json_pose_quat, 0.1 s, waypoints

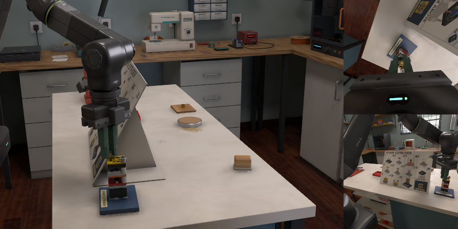R 503 -407 126, 0 0 -100, 75 66 0, 14. Base. Camera 504 -1413 519, 14 95 -29, 99 -15 -2
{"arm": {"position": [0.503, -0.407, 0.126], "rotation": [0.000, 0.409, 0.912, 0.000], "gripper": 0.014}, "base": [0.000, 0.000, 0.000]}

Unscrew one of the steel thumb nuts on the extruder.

{"arm": {"rotation": [-0.001, 0.163, 0.987, 0.000], "gripper": 0.010}, "base": [0.000, -0.001, 0.000]}
